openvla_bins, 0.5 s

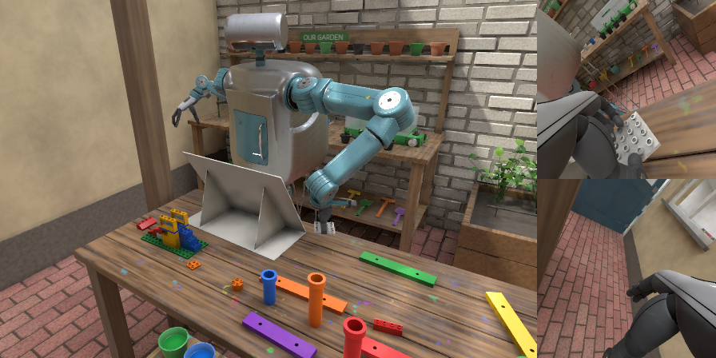R -420 -286 1788, 1 92 40, -90 18 -39, 96, tips 15 -12 123, 21 106 124, 4 106 125. L 178 157 1113, 2 92 40, -13 39 -91, 29, tips 17 -17 108, 16 -78 108, 6 -44 66. Base. Camera 654, -2 -92 -40

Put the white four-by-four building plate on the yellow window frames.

128 128 128 128 128 128 255 128 128 128 128 128 128 128 128 128 126 51 95 128 128 128 39 128 128 128 128 128 128 128 127 127 128 128 128
